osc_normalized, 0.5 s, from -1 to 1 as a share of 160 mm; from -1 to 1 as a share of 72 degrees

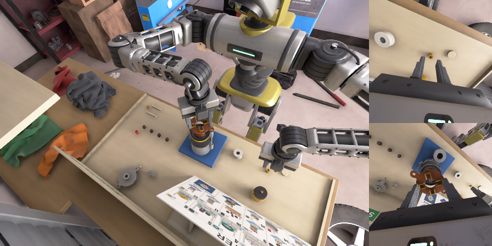R 346 -32 1060, 0 -1 -100, -75 66 -1, 60. L 299 235 905, 0 0 -100, -14 99 0, 28. Base. Camera 628 167 1586, -40 -38 -83, -55 83 -11

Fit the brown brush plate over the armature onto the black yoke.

[0.006, 0.001, -0.092, 0.000, 0.000, 0.000, 0.14, 0.000, 0.000, 0.000, 0.000, 0.000, 0.000, 0.49, 0.000, 0.000, 0.000]
